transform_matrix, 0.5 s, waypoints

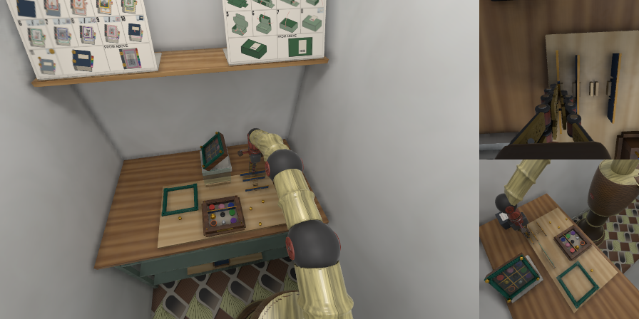R 809 208 68, 0 0 -100, -95 -30 0, 3. Base. Camera 63 205 988, 67 8 -74, 12 -99 0
matrix: 0.305 -0.952 0.002 0.809 -0.952 -0.305 -0.003 0.208 0.004 -0.001 -1.000 0.068; gripper: 0.003
base: 0.000 0.000 0.000

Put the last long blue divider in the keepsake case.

matrix: 0.305 -0.952 0.000 0.723 -0.952 -0.305 -0.004 0.243 0.004 0.002 -1.000 0.108; gripper: 0.000
